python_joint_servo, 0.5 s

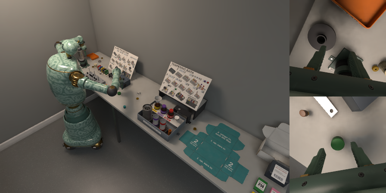R joints 85 50 -80 114 -138 112 130, 462 -216 865, 0 0 -100, 97 -22 0, 59. L joints 93 97 -85 82 125 -105 -125, 351 660 911, 0 0 -100, 60 -80 0, 53. Torso joints 251. Base. Camera -50 -1592 2008, 39 65 -65, 86 -52 0
right.servo_j([1.483, 0.867, -1.398, 1.996, -2.400, 1.955, 2.268])
right.gripper.move(0.059)
left.servo_j([1.629, 1.697, -1.482, 1.427, 2.176, -1.839, -2.184])
left.gripper.move(0.053)
torso.move(0.251)
base.move(0.000, 0.000, 0.000)

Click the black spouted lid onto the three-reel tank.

right.servo_j([1.487, 0.868, -1.397, 2.000, -2.399, 1.959, 2.269])
left.servo_j([1.617, 1.738, -1.585, 1.314, 2.154, -1.695, -2.409])
torso.move(0.250)
